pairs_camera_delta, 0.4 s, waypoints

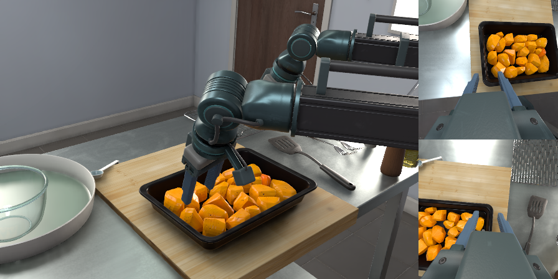R 119 -52 1120, -36 67 65, 75 -21 63, 44. L -19 92 809, -17 62 77, 75 -43 51, 44. Camera 599, 3 -90 -43

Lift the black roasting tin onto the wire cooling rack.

R: position x=-1 y=+51 z=+25 rotation rx=+0.7 ry=-0.3 rz=+0.7 | L: position x=-2 y=+50 z=+24 rotation rx=+1.1 ry=-0.1 rz=+0.3
